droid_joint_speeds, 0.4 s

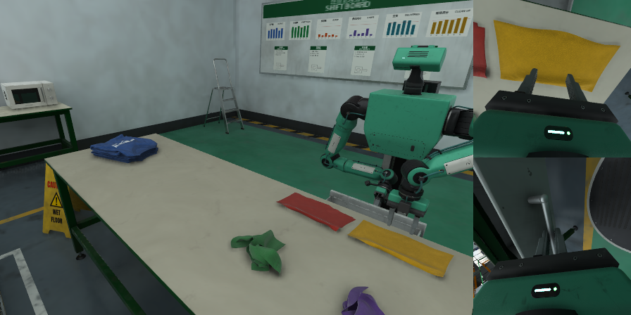R joints -16 22 -80 121 -54 -88 -12, 183 -17 670, 68 -1 -73, -73 0 -68, 12. L joints 108 31 -126 100 103 -62 60, 588 169 883, -1 0 -100, 0 100 0, 60. Torso joints 606. Base. Camera 1563 296 1459, -67 -64 -37, -69 72 0

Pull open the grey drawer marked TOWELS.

[0.00, 0.00, 0.00, 0.01, 0.01, 0.00, 0.00, 0.68, 0.00, 0.00, 0.00, 0.00, 0.00, 0.00, 0.00, 0.45, 0.000, 0.000, 0.000, 0.000]
